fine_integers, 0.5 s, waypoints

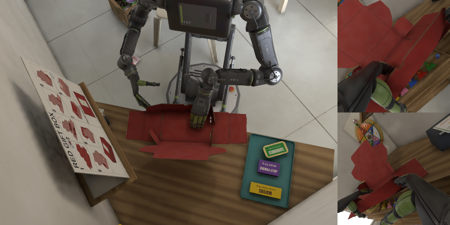R 378 -163 901, 12 96 -24, 98 -15 -13, 96, tips 15 -12 123, 21 105 125, 4 106 125, -13 107 121, -28 104 103. L 416 66 854, 5 0 -100, -99 16 -5, 96, tips 15 9 122, 21 -106 124, 4 -106 125, -13 -106 122, -28 -103 103. Base. Camera 1025 225 2315, -37 -19 -91, -25 96 -9
37839,-16257,90118,-15495,-11965,-10728,9600,1480,-1221,12296,2093,10474,12456,360,10632,12545,-1272,10705,12139,-2766,10373,10256,41582,6560,85357,-20131,23613,-546,9600,1535,861,12249,2122,-10579,12387,369,-10568,12497,-1263,-10631,12156,-2798,-10312,10294,0,0,0

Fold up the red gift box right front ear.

42378,-13937,90352,-13653,-13734,-8597,9600,1472,-1196,12352,2071,10701,12380,365,10652,12542,-1266,10707,12140,-2775,10480,10227,41126,6752,84373,-20320,23790,-100,8514,1521,833,12257,2157,-10565,12391,402,-9456,12803,-1256,-10633,12153,-2818,-10406,10180,-1,22,11
